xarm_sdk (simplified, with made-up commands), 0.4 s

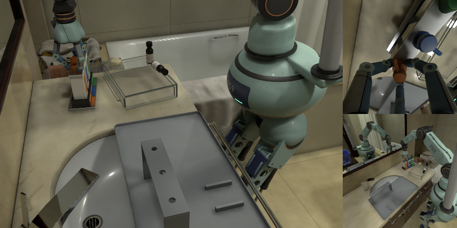R 575 -173 933, -1 0 -100, -99 13 1, 25, tips 0 -21 146, 17 10 146, -18 11 146. Base. Camera 604 863 1413, -27 -78 -57, -94 33 -1
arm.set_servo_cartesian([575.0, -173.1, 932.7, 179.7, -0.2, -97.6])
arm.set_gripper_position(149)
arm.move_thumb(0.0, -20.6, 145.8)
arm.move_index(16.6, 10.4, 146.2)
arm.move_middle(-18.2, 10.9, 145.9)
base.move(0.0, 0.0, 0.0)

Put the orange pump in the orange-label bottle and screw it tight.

arm.set_servo_cartesian([574.6, -172.5, 952.6, 179.6, -0.2, -95.6])
arm.set_gripper_position(259)
arm.move_thumb(0.0, -33.1, 146.4)
arm.move_index(28.7, 17.1, 146.5)
arm.move_middle(-28.5, 16.6, 145.9)
base.move(0.1, 0.0, 0.0)
